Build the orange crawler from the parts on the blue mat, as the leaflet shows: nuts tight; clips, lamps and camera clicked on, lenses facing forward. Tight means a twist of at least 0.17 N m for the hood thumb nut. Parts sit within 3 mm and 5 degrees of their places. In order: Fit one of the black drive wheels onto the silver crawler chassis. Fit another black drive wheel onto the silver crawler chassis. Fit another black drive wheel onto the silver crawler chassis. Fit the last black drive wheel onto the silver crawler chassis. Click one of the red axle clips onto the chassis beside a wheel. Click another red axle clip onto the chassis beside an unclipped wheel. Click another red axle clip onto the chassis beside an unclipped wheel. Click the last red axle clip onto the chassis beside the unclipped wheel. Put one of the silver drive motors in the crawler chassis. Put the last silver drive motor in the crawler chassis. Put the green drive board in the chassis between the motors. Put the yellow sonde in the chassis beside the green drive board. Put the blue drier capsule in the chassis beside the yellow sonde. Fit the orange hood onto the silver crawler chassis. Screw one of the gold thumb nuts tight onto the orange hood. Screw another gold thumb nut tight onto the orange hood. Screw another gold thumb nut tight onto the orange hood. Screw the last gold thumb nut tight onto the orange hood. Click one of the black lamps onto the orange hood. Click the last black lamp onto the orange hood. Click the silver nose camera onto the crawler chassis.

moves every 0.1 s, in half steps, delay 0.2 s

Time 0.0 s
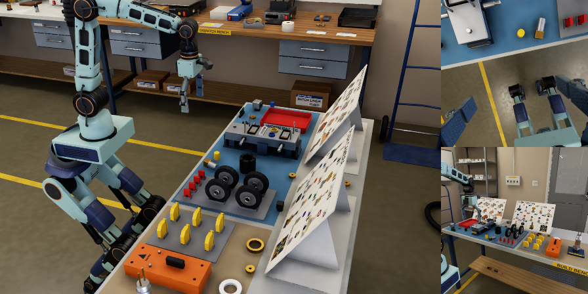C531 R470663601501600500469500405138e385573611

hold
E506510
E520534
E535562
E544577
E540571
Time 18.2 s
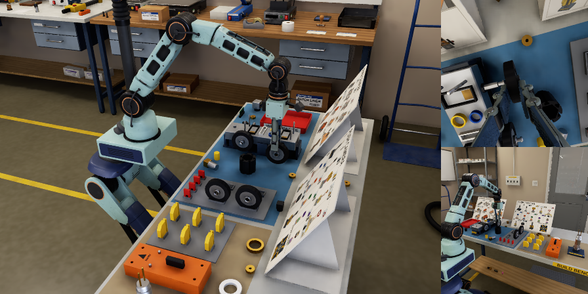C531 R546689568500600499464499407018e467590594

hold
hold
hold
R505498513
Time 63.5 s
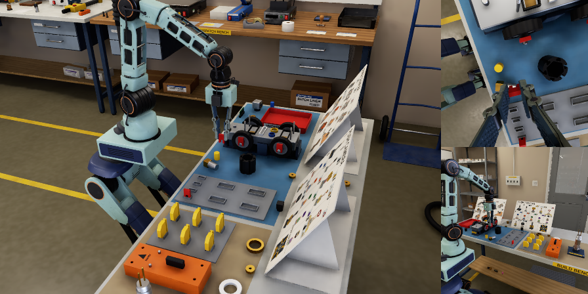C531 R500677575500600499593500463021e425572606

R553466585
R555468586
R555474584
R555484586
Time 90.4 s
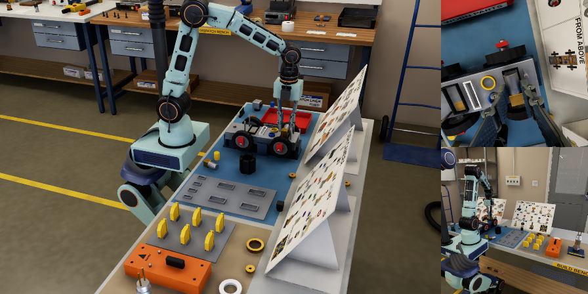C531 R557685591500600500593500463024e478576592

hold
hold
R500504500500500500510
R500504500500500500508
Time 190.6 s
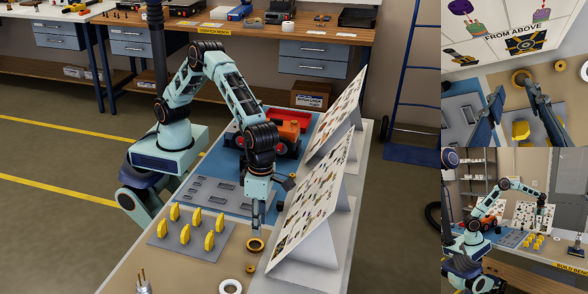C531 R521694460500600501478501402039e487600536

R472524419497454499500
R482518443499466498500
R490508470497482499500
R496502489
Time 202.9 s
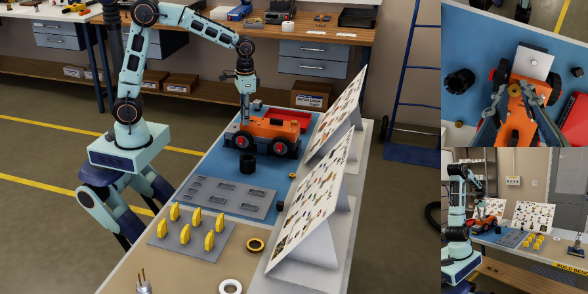C531 R519678598500600500484500599023e437576598

R501504502500500500508
hold
hold
R500500500500492500500
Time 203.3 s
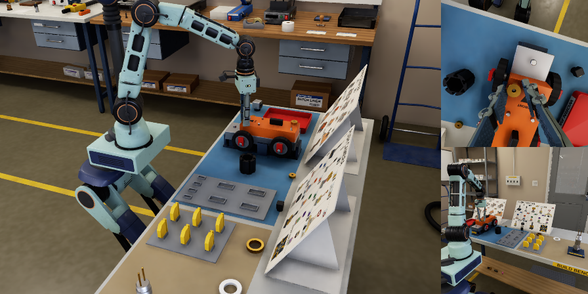C531 R519678598500600500484500599031e437576598

R500500500500452500500
R500500500500408500500
R500500500500388500500
R500500500500382500500
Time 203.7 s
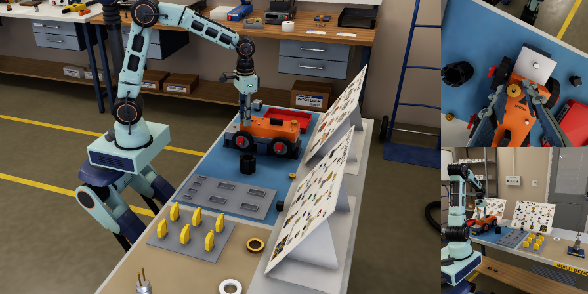C531 R519678599500600500451500587031e437576597

R500500500500384500500
R500500500500382500500
R500500500500386500500
R500500500500384500500
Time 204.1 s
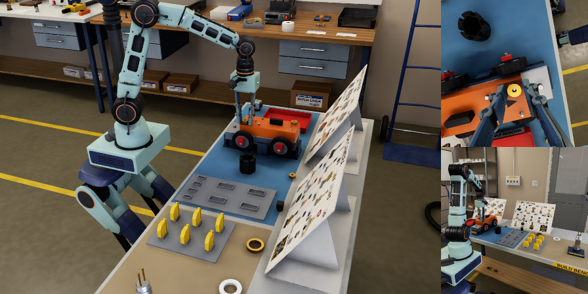C531 R519678598501600500404501528031e437576596

R500500500500384500500
R500500500500382500500
R500500500500384500500
R499500498500384500500
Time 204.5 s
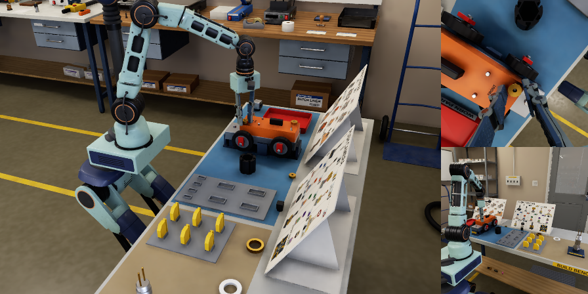C531 R519678599501600500423501436031e436576595

R500500500500386500500
R500500500500384500500
R500500500498384501500
R500500500498384501500
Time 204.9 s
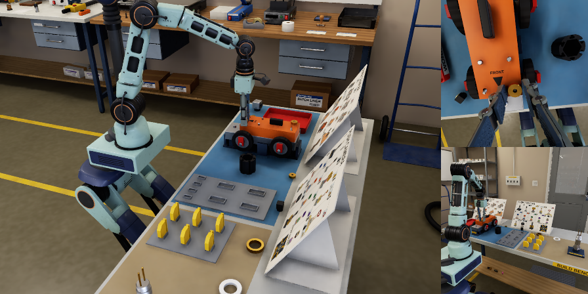C531 R519678599501600500500500400031e436576593

R500500500500382500500
R500500500500386500500
R500500500500384500500
R500500500498384501500
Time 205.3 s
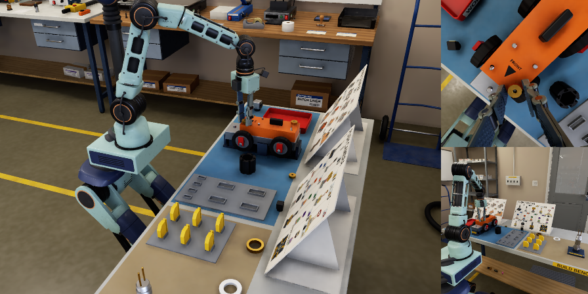C531 R519678598501600500577499436031e436576591

R499500498498384501500
R500500500500384500500
R500500500500384500500
R500500500500382500500
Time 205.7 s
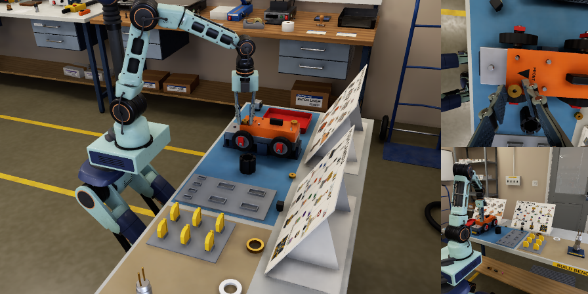C531 R519678598501600500599499517031e437576590

R500500500500384500500
R500500500500384500500
R500502500498384501500
R500502500498392501469
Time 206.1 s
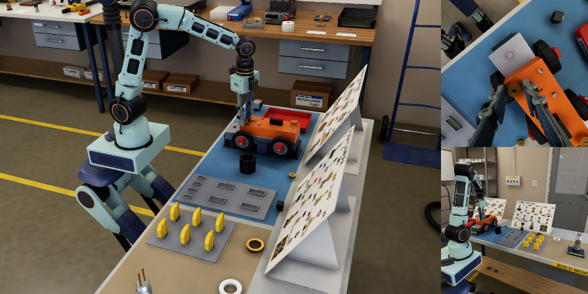C531 R519678599501600500549499587031e437576588

R500500500500434500500
R499500498500478500500
R500500500500496500500
hold
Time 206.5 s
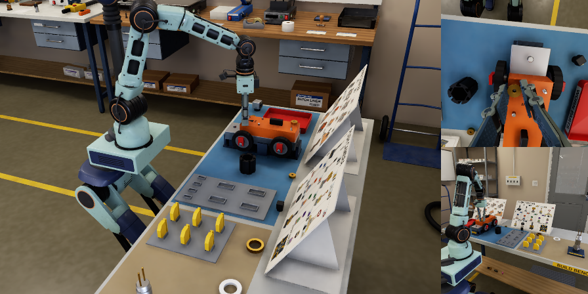C531 R519679598501600500500500600024e437577586

hold
R500500500500550500500
R500500500500598500500
R500500500502614499500
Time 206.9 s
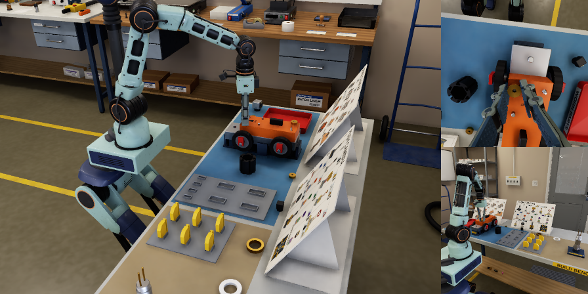C531 R519679598501600500514500599023e437577587

R500500500502618499500
R500500500500616500500
R501500502500616500500
R501500502500618500500
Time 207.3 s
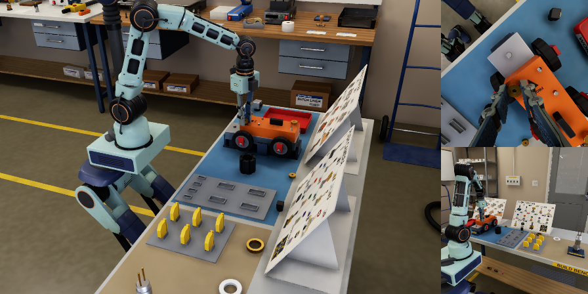C531 R519679598501600500584500554023e437576589

R501500502500618500500
R500500500500616500500
R500500500500616500500
R501500502500616500500
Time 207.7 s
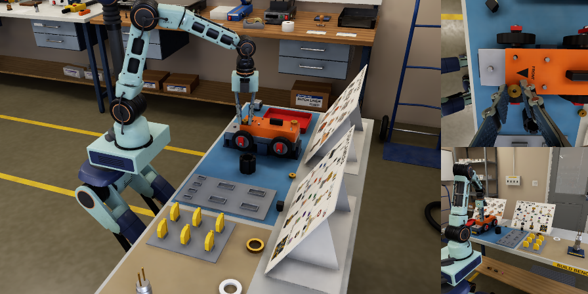C531 R519679598500600500595500469023e437576591

R501500502500616500500
R501500502500618500500
R501500502500616500500
R501500502499616498500
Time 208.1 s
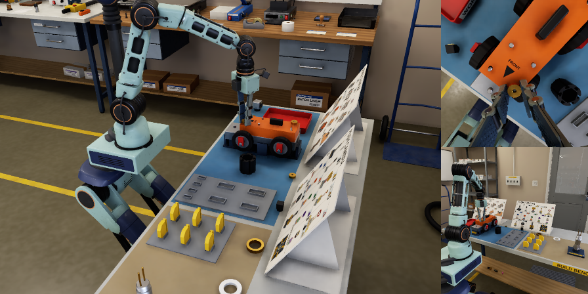C531 R519679598500600500537500407023e437576592

R501502502499616498500
R501502502500616500500
R501502502500616500500
R501502502500618500500
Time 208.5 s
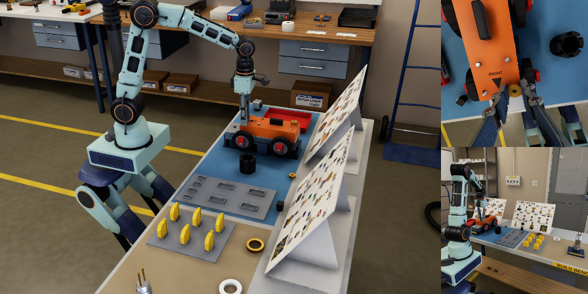C531 R519679598501600500463500407023e437576594

R501502502500616500500
R501502502500618500500
R501502502500616500500
R501502502500618500500
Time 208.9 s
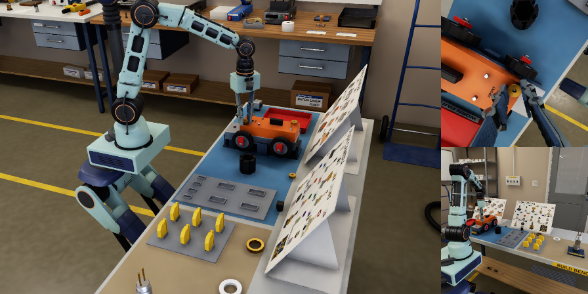C531 R519679598500600500402500479023e437576596

R501502502500616500500
R501502502500616500500
R501502502500616500500
R501502502500616500500
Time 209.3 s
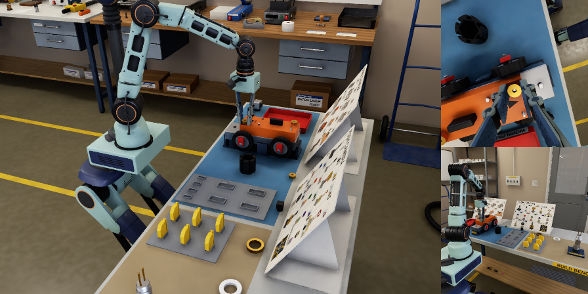C531 R519679598500600500422500563023e437576597

R499502503500608500500
R499502503500568500500
R499502503500524500500
hold
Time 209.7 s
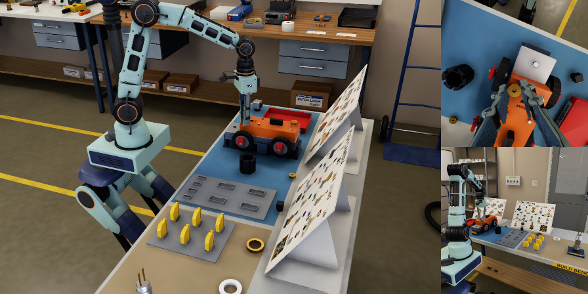C531 R519678598500600500480500598023e437576598

hold
R499502503500498500510
R499502503500498500507
hold
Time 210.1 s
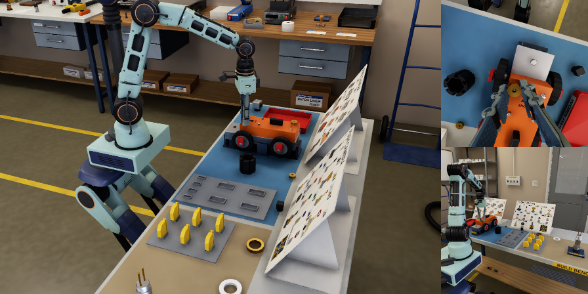C531 R519678598500600500485500599024e437576598

hold
R501504497500492500500
R501504497500452500500
R499504498500406500500
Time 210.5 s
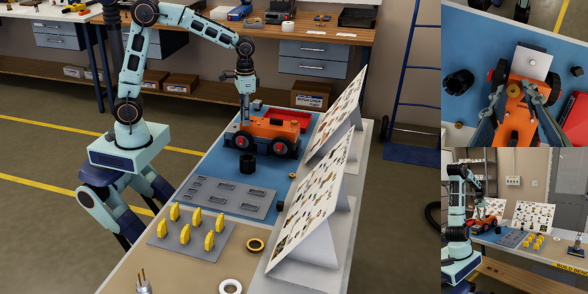C531 R519678599501600500482500598031e437576599

R497504499500386500500
R499504498500382500500
R502502499500384500500
R501502502500382500500
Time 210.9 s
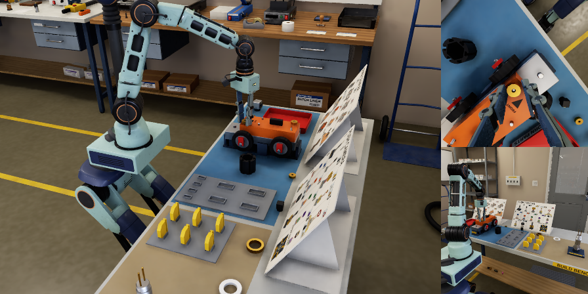C531 R519678598501600500419501559030e436576597

R501502502500384500500
R499502498500382500500
R501502497500382500500
R501502497500384500500
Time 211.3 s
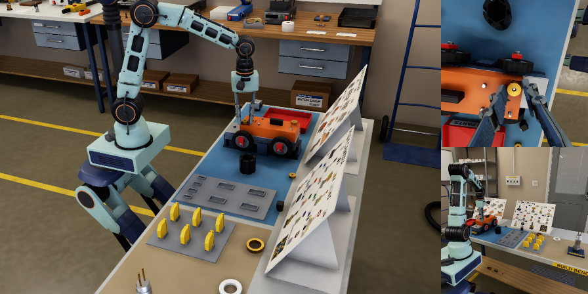C531 R519678599501600500403501475031e436576596

R501502497498382501500
R501502497498382501500
R498502501500384500500
R498504501500384500500
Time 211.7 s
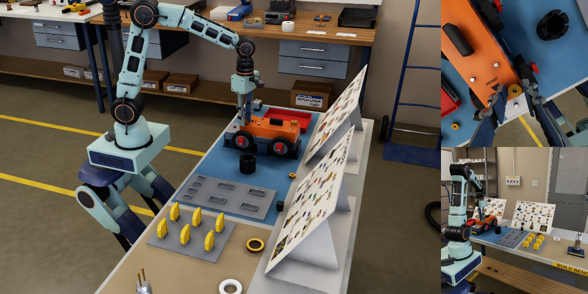C531 R519678598501600500457500410031e437576594

R498502501500382500500
R500502500498382501500
R500502500498382501500
R500502500498382501500
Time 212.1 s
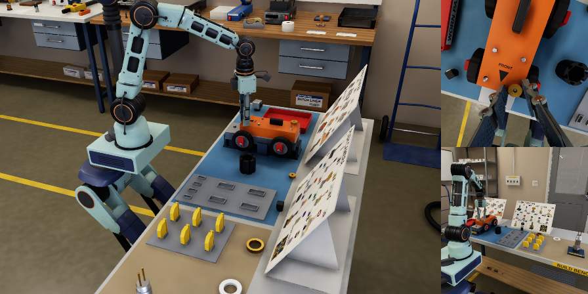C531 R519678599501600500542500409031e436576593

R499502498500384500500
R499502498500386500500
R499502498500382500500
R501502502500382500500
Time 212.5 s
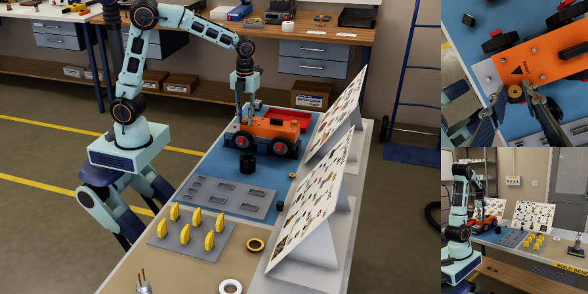C531 R519678598501600500596499474031e437576591

R502502499498384501500e504502483
R502502499500382500500
R500502500500382500500
R499502503500382500500
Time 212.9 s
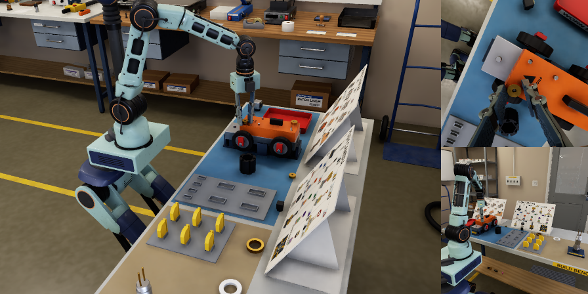C531 R519678598501600500582499557031e437576588

R500502500498382501500
R500502500498392501469
R500502500500432500500
hold
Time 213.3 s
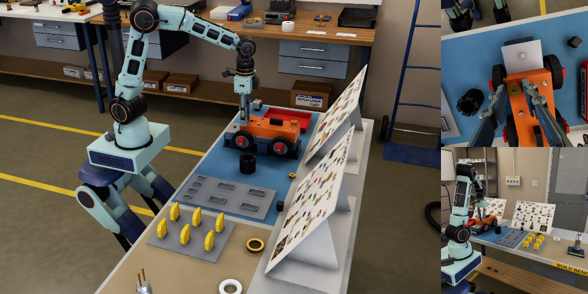C531 R519678599501600500519500598031e437577586

hold
hold
hold
hold
